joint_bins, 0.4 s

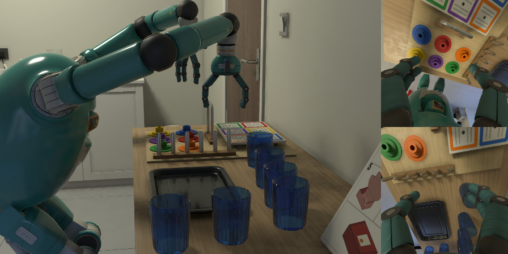R joints 137 64 -82 81 111 -98 55, 577 -173 185, -1 6 -100, 99 -12 -1, 95, tips 0 -58 145, 12 54 146, -12 54 146. L joints 148 57 -84 90 -60 97 -4, 497 74 233, -1 -5 -100, 33 -94 4, 95, tips 0 58 146, 12 -54 147, -12 -54 147. Torso joints 317. Base. Camera 285 -1557 436, 13 97 -22, 99 -13 -1

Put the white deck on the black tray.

110 83 122 57 118 147 100 150 128 136 128 128 122 128 128 122 128 113 140 117 108 119 116 150 151 128 119 128 128 133 128 128 133 128 127 128 128 128
